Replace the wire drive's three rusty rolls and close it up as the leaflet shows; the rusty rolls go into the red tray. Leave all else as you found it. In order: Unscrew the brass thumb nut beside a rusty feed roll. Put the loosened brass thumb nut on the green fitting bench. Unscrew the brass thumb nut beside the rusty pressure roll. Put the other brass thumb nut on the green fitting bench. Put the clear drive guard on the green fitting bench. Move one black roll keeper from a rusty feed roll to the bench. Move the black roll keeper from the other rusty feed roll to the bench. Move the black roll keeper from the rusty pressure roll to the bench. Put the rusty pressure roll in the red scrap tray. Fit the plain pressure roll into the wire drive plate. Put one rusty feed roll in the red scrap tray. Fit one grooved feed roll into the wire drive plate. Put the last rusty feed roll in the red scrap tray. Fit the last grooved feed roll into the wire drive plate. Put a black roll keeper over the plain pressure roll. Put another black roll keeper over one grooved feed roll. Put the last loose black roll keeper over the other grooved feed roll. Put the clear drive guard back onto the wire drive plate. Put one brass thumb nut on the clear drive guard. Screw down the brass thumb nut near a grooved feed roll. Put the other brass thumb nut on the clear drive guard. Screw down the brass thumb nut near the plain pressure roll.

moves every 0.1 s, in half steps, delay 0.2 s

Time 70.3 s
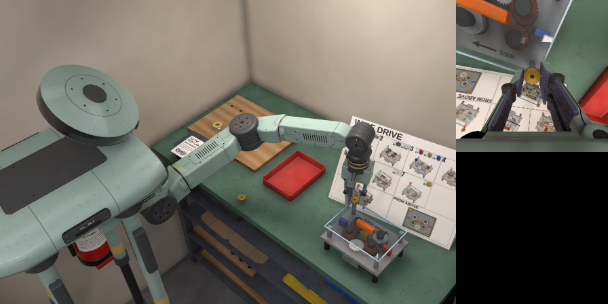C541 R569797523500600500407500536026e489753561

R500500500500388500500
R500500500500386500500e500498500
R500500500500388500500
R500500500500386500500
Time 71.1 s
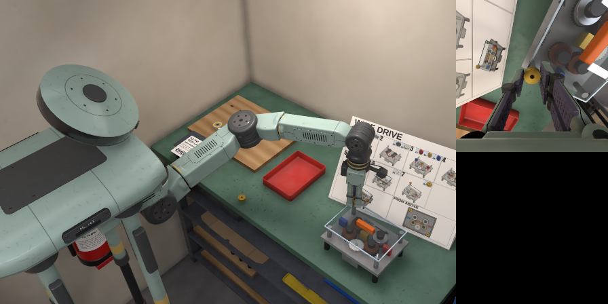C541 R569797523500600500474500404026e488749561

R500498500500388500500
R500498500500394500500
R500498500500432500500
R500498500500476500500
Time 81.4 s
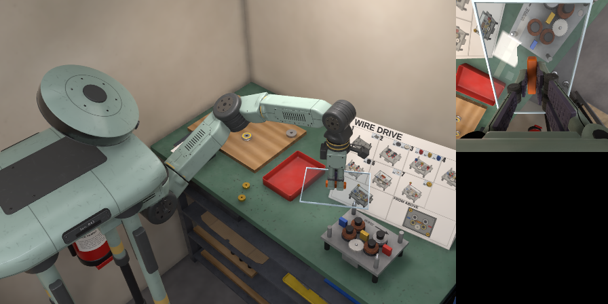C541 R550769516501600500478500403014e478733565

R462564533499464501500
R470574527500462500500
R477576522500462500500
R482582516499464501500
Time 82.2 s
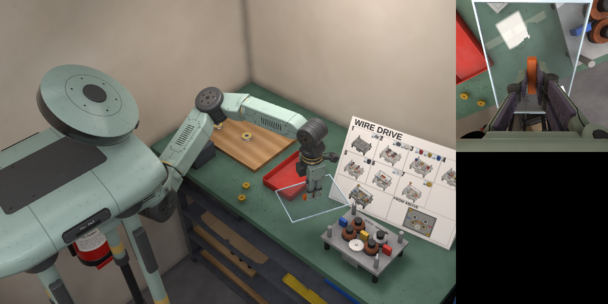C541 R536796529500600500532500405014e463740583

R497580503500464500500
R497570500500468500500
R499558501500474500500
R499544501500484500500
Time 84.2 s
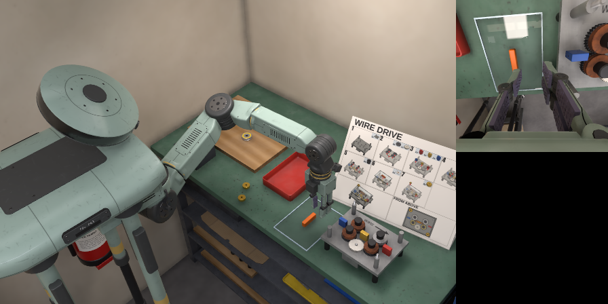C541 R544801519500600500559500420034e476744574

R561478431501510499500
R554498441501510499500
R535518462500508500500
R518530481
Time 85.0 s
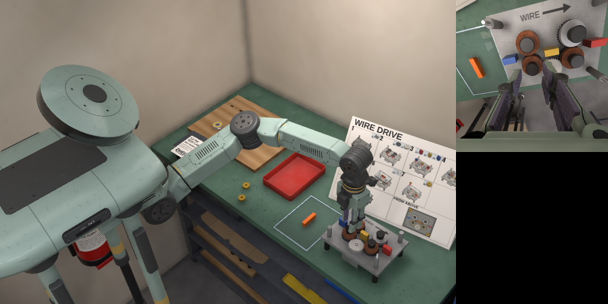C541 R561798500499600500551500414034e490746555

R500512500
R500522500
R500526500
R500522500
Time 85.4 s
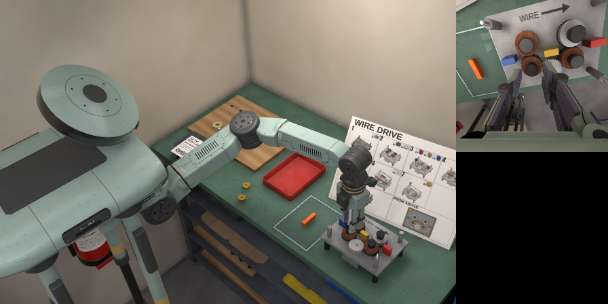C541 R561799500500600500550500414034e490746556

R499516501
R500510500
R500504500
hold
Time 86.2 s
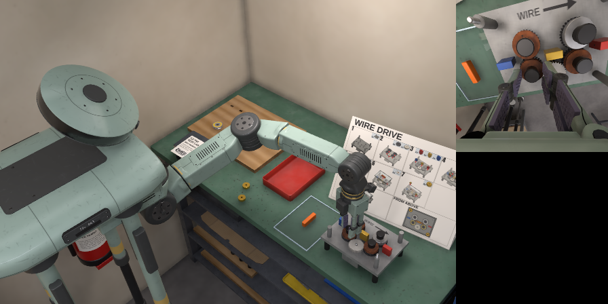C541 R561804500500600500550500414029e490749557

hold
hold
hold
R500498500
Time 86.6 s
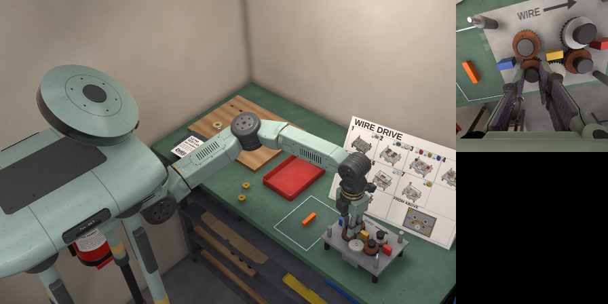C541 R561804500500600500550500414023e490749557

hold
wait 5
R500478500
R497460503
R477458519
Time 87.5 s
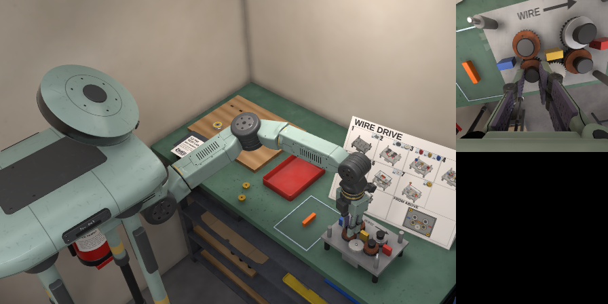C541 R561804500500600500550500414023e490749557

R455474540
R436492558
R422506570
R417518576
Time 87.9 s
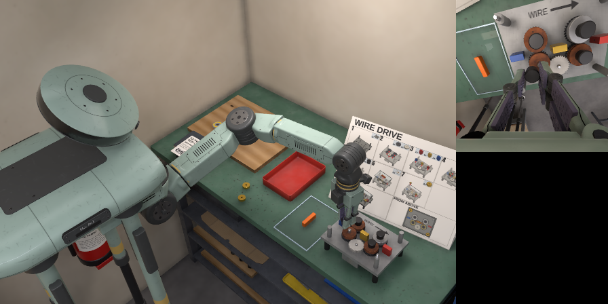C541 R556797504501600500550499414023e486744561

R416528577
R416534575
R417536573
R417540573e415520563
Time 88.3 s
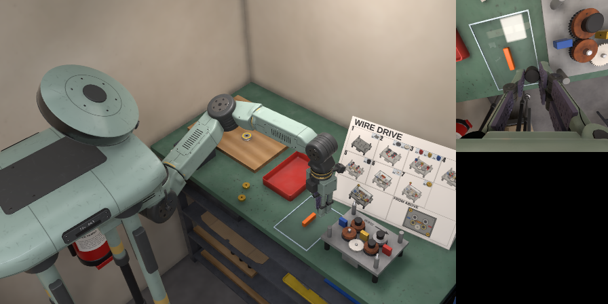C541 R539800520501600500550499414023e470744579

R418544572e412528561
R422550570
R425554567
R435560560
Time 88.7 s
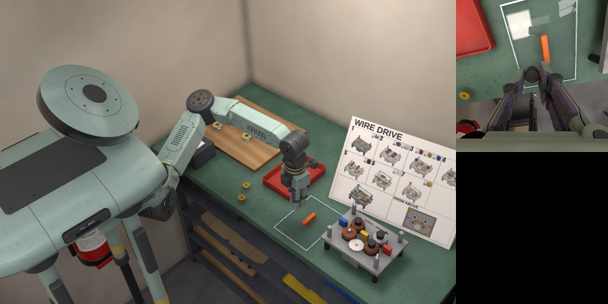C541 R522808535501600500550499414023e452748593

R450558543
R470550524
R489536509501500501514
R499518501
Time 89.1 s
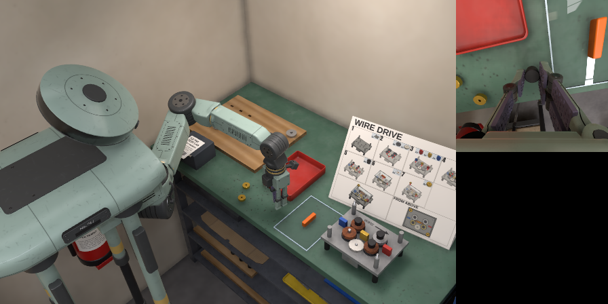C541 R508820547500600500550499414023e435754601

R500508500
hold
hold
R501476499
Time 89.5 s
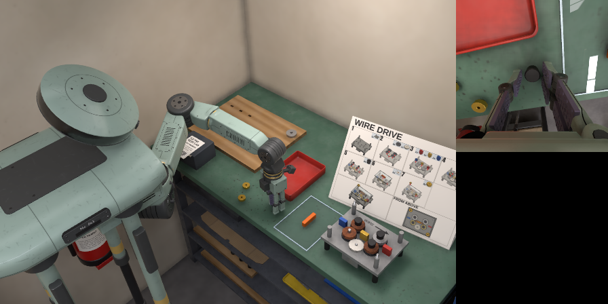C541 R507825548500600500550500414037e434756601

R505450494
R523432478
R545428460
R561432445
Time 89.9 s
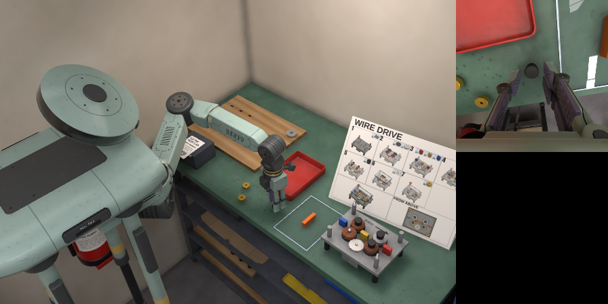C541 R507820548500600500550500414037e434753601

R571442435
R575452427
R579458426e591486445
R579464426
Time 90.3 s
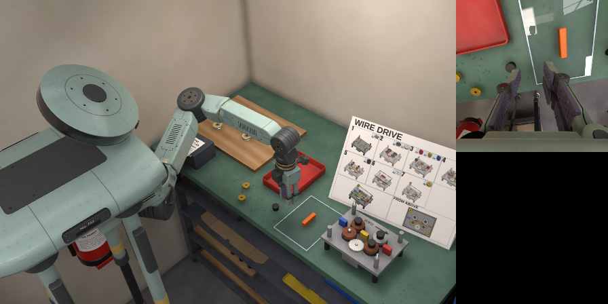C541 R519806537500600500550500414037e449746594

R580470427
R580474424
R580476424
R580480424
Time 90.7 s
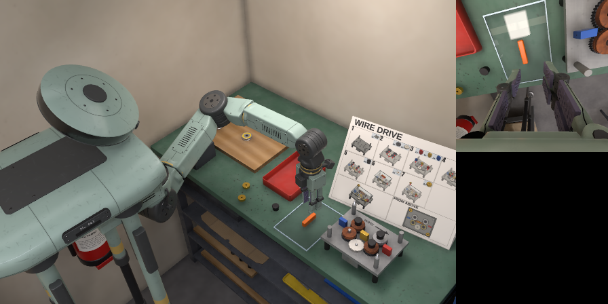C541 R536798521499600500550501414037e468742580

R584484423
R584490423
R583496424
R580504427
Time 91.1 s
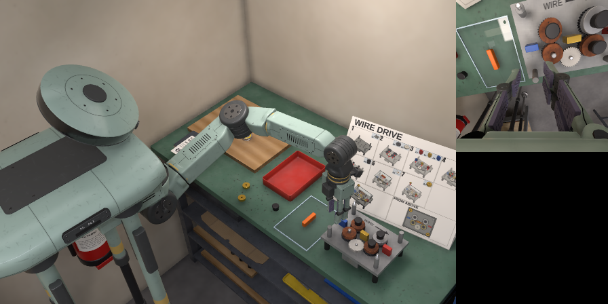C541 R553793505499600500550501414037e485742562

R575514433
R554526452
R531532475
R512524492
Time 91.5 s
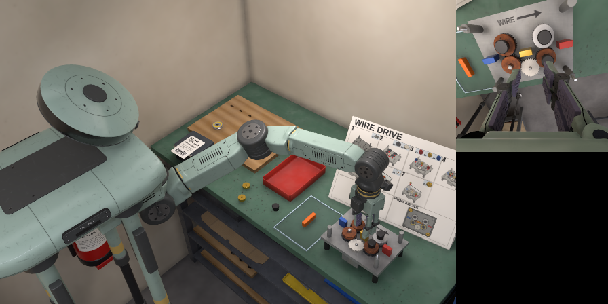C541 R570793489498600500550501414037e497745538

hold
hold
R501500501
R501502501
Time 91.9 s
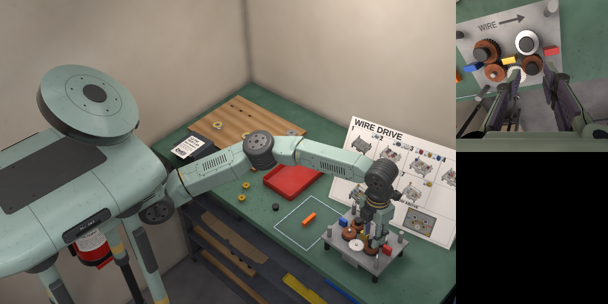C541 R574798485499600500550501414037e499748533

R501510501
R501520501
R501526501
R500524500
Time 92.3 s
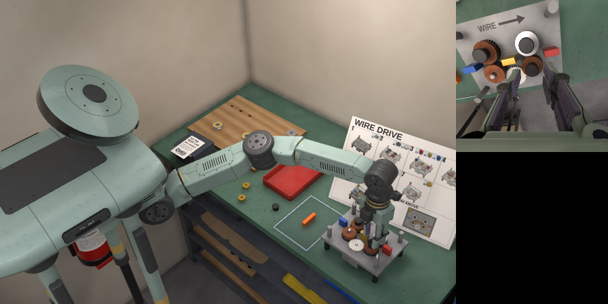C541 R574799486500600500550500414037e499749534

R500516500
R500510500
hold
hold
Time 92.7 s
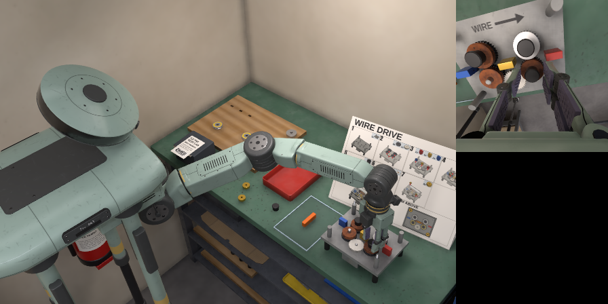C541 R575804486500600500550500414037e499751534

R500498500499500499477
hold
hold
hold
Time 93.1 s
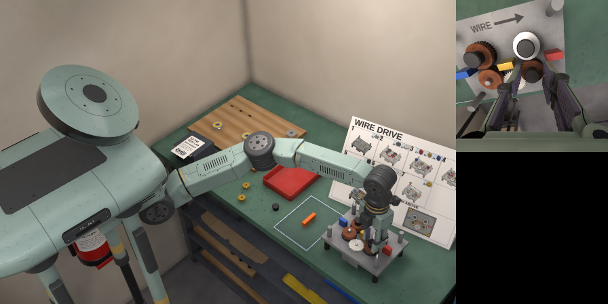C541 R575804486500600500550500414034e499751535

hold
hold
hold
hold
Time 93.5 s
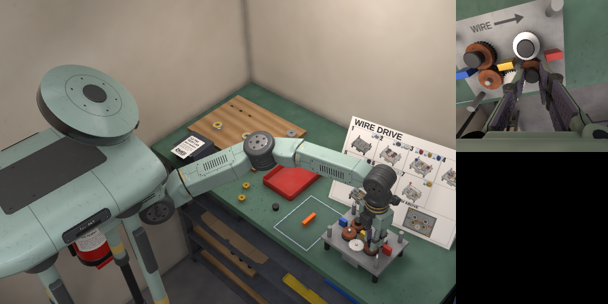C541 R575804486500600500551499414023e499751535

hold
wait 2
R499480499
R496462502
R482444514
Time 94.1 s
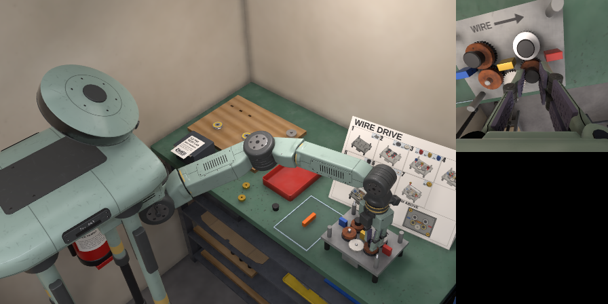C541 R575804486500600500551499414023e499751535

R463446529
R440460548
R422478559
R411494568
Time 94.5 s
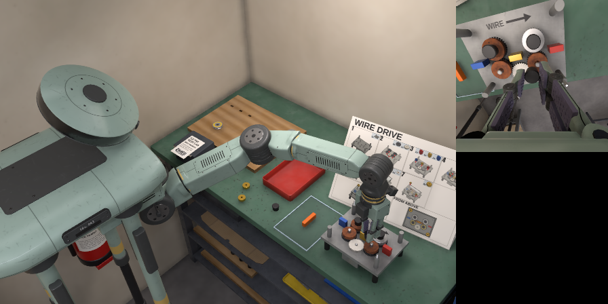C541 R571794489501600500550499414023e496745539

R411506568
R410516569e438500595
R412520566
R412526566
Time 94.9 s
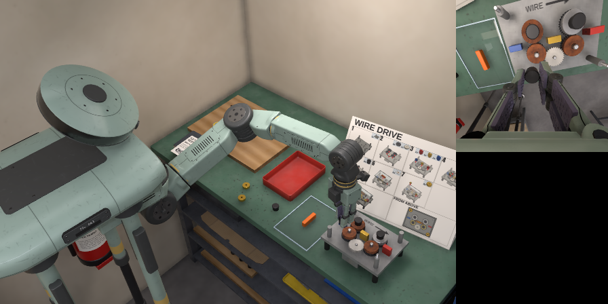C541 R553792502502600500550499414023e484740561

R411528568
R412530566
R414532565
R415536563
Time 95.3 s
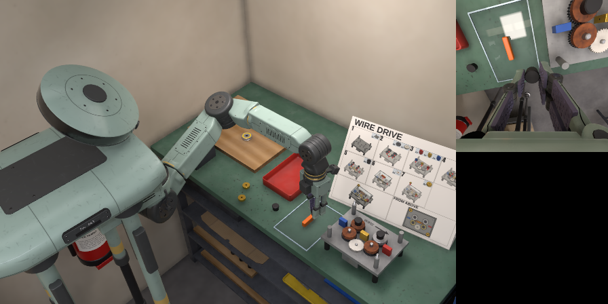C541 R534797516501600500550499414023e469741579

R414540565
R415542563e409528552
R416544562e407532545
R421548560e405530538
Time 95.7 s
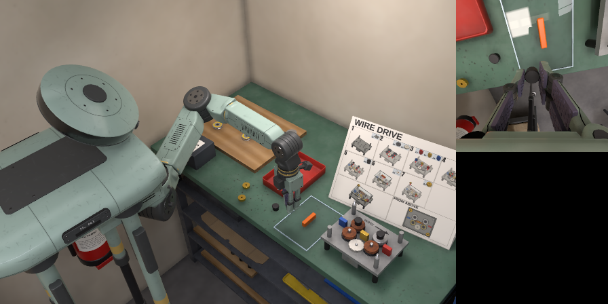C541 R516804530501600500550499414023e450744592

R422552559e404530531
R433554550e417532522
R448554539
R471544523
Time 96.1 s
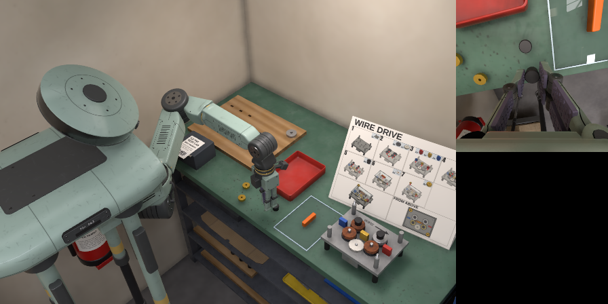C541 R499814542501600500550499414023e429750601

R488534510501500501514
R497520503
R500508500
hold
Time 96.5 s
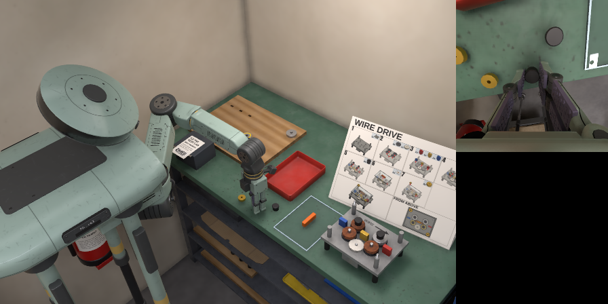C541 R491824548500600500550500414024e420756603

hold
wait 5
R500502500
hold
hold
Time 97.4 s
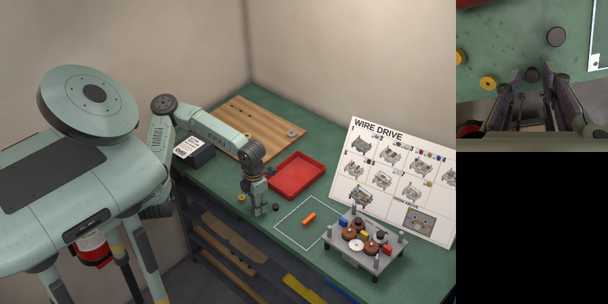C541 R491825548500600500550500414037e420756603

hold
R501478499500498500500
R507454495500496500500
R528436487500492500500
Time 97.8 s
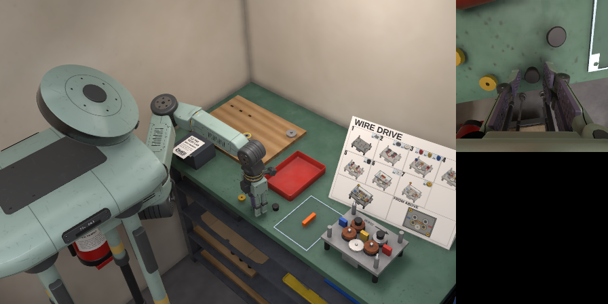C541 R491825548500600500550500414037e420756603

R550432475500490500500
R571438464500488500500
R583446457500486500500
R589456454500486500500
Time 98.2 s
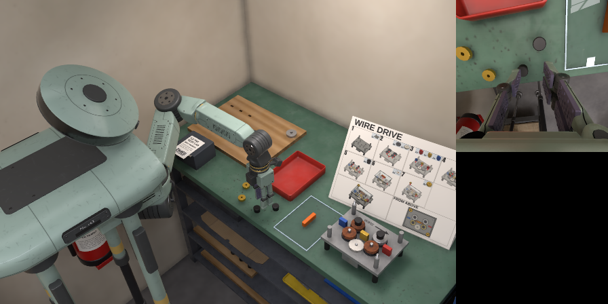C541 R498812544500600500556500417037e426750601

R589462454500486500500
R593466452500486500500e591484456
R593470452499488499500e588488451
R596474452500488497500e587494447
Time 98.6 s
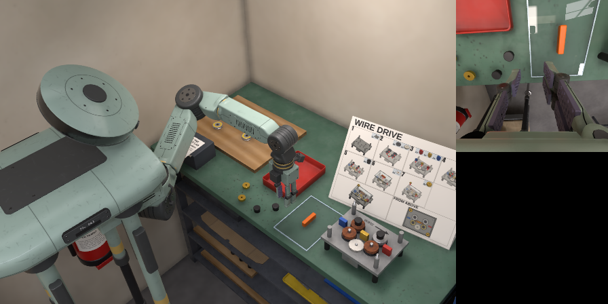C541 R520801533499600500565501424037e451742591

R594478453501486499500e580492443
R593482452501486499500e578494436
R597484450500486497500
R596488452500488497500
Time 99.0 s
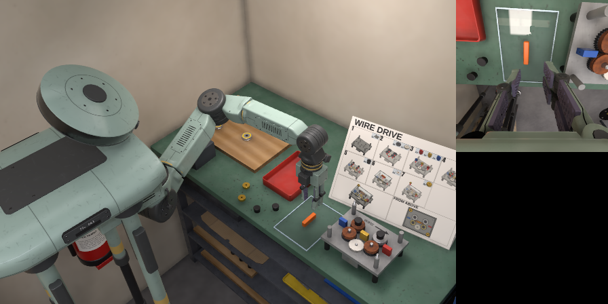C541 R538797524499600500571501430037e465741582

R596492452500488497500
R593500452501486499500
R586508457501488499500
R561520472500492497500
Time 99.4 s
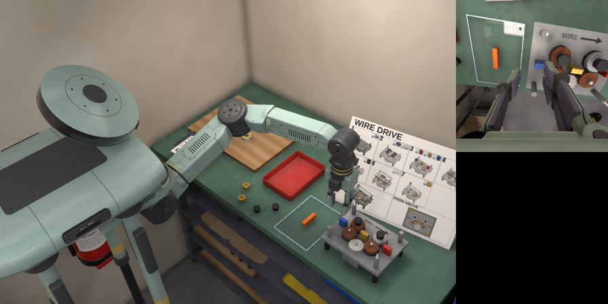C541 R558794514499600500578500437037e481741566

R535526486500494497500
R514520497
hold
hold
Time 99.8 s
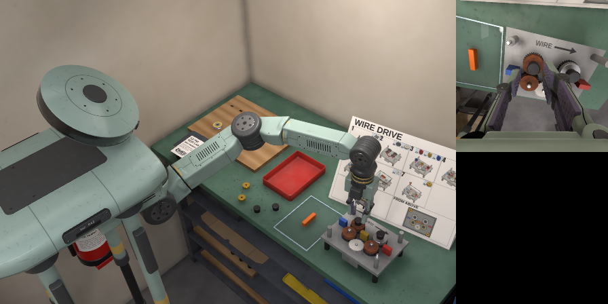C541 R569798508499600500581501442037e491745552

hold
R500510500
R500520500
R500524500
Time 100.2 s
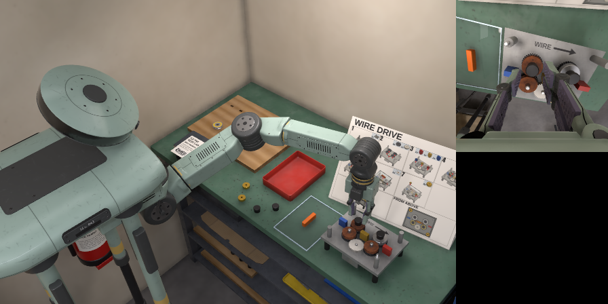C541 R569798508500600500581500442037e491745553

R501522501
R500516500
R500510500
R500504500
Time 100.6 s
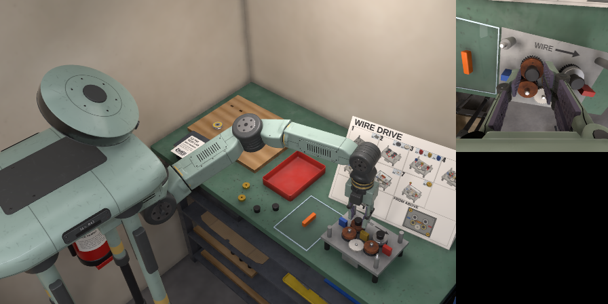C541 R569803508500600500581500442037e491747553

hold
R500500500500500500477
hold
hold
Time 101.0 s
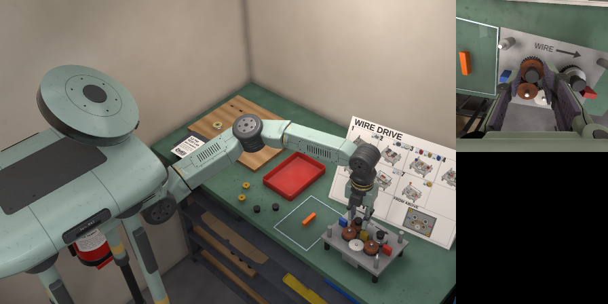C541 R569804508500600500581500442037e491748554

R500498500
hold
hold
hold
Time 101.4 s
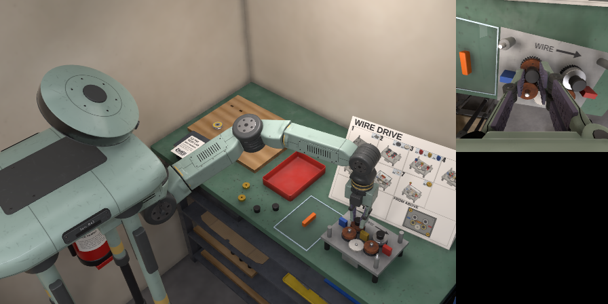C541 R569804508500600500581500442024e491748554

hold
hold
hold
hold
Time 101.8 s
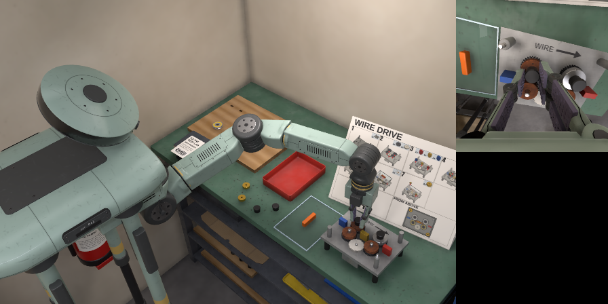C541 R569804508500600500581500442023e491748554

hold
hold
R500496500
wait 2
R500478500
R497460503
R478452515
R456462533
R433476553
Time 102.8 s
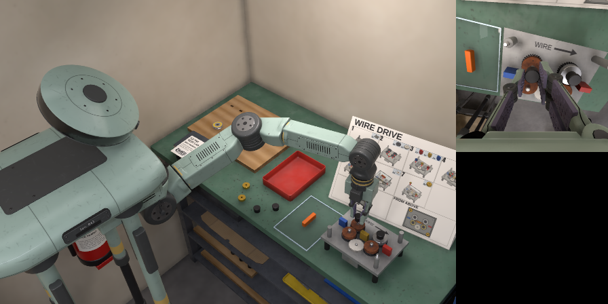C541 R569798508500600500581500442023e491746553

R418494563
R411508568
R410516569e423502584
R411520568e429532584
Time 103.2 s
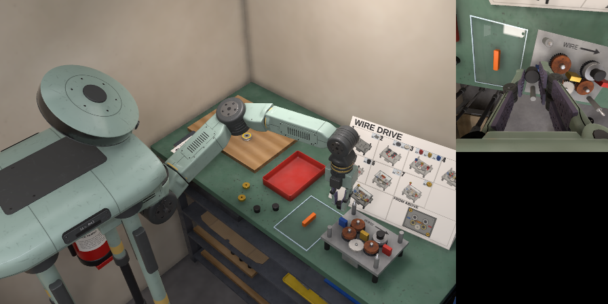C541 R554794520501600500581499442023e480740567

R411524568e426536578
R415528566e419524567
R412530566
R414534565
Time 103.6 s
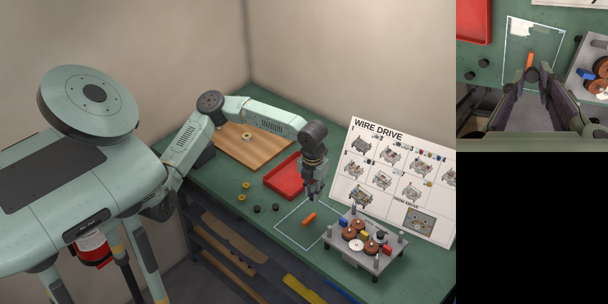C541 R535799534501600500581499442023e463744585

R414536565
R417538565
R417542565
R415548563
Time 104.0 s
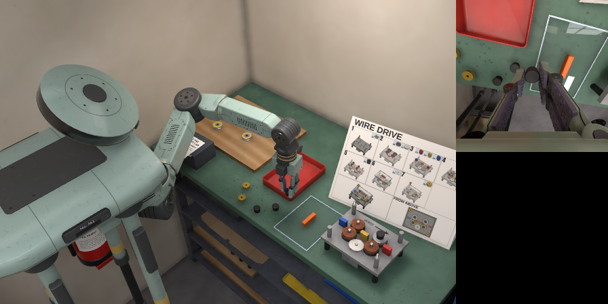C541 R517806548501600500581499442023e443747596

R423548557e406536523
R433552550
R447554541
R470546524
